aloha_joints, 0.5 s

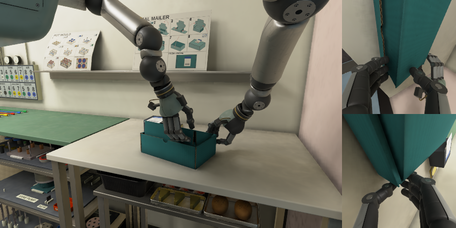R joints 70 39 -104 63 -29 28 49, 654 -186 56, 20 64 -74, 22 71 67, 6, tips 0 -13 145, 23 11 147, 0 11 146, -23 11 146. L joints 93 -8 -123 95 -47 -28 6, 496 -146 117, 43 -24 -87, 90 -1 44, 46, tips 0 33 145, 23 -29 147, 0 -31 146, -23 -32 147. Torso joints 894. Base. Camera -60 -472 315, 80 56 -21, 57 -82 0
[1.627, -0.136, -2.138, 1.656, -0.823, -0.481, 0.101, 0.36, 0.000, 0.033, 0.145, 0.023, -0.029, 0.147, 0.000, -0.031, 0.146, -0.023, -0.032, 0.147, 1.220, 0.682, -1.812, 1.093, -0.500, 0.488, 0.859, 0.04, 0.000, -0.013, 0.145, 0.023, 0.011, 0.147, 0.000, 0.011, 0.146, -0.023, 0.011, 0.146, 0.894, 0.000, 0.000, 0.000]

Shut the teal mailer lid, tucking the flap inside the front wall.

[1.589, -0.083, -2.069, 1.504, -0.829, -0.098, -0.013, 0.36, 0.000, 0.033, 0.145, 0.023, -0.030, 0.147, 0.000, -0.031, 0.146, -0.023, -0.032, 0.147, 1.219, 0.682, -1.813, 1.093, -0.500, 0.490, 0.856, 0.04, 0.000, -0.012, 0.145, 0.023, 0.010, 0.146, 0.000, 0.011, 0.147, -0.023, 0.011, 0.146, 0.894, 0.000, 0.000, 0.000]
